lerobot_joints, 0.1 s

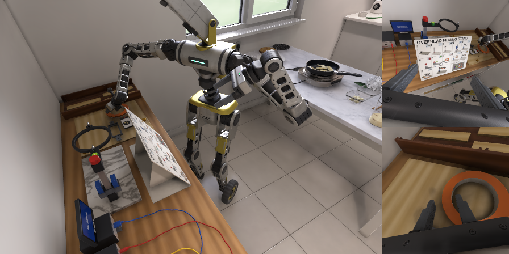R joints 59 80 -102 100 -150 75 131, 329 -583 76, 8 -72 -69, -99 -12 0, 42. L joints 23 62 25 131 -66 92 -2, 327 237 446, 40 -70 -59, -84 -54 8, 110. Torso joints 474. Base. Camera 910 570 849, -60 -48 -64, -59 80 -5
{"right_j1.pos": 59.3, "right_j2.pos": 80.4, "right_j3.pos": -101.6, "right_j4.pos": 100.3, "right_j5.pos": -150.0, "right_j6.pos": 75.0, "right_j7.pos": 131.2, "right_grip.pos": 38, "left_j1.pos": 23.1, "left_j2.pos": 61.7, "left_j3.pos": 25.3, "left_j4.pos": 131.0, "left_j5.pos": -66.5, "left_j6.pos": 91.7, "left_j7.pos": -2.2, "left_grip.pos": 100, "t1.pos": 474.5, "forward.pos": 0.0, "left.pos": 0.0, "turn_left.pos": 0.0}

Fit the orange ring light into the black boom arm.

{"right_j1.pos": 58.1, "right_j2.pos": 79.3, "right_j3.pos": -102.0, "right_j4.pos": 97.5, "right_j5.pos": -150.4, "right_j6.pos": 72.7, "right_j7.pos": 131.7, "right_grip.pos": 38, "left_j1.pos": 23.1, "left_j2.pos": 61.7, "left_j3.pos": 25.2, "left_j4.pos": 131.0, "left_j5.pos": -66.5, "left_j6.pos": 91.6, "left_j7.pos": -2.2, "left_grip.pos": 100, "t1.pos": 474.4, "forward.pos": 0.0, "left.pos": 0.0, "turn_left.pos": 0.0}
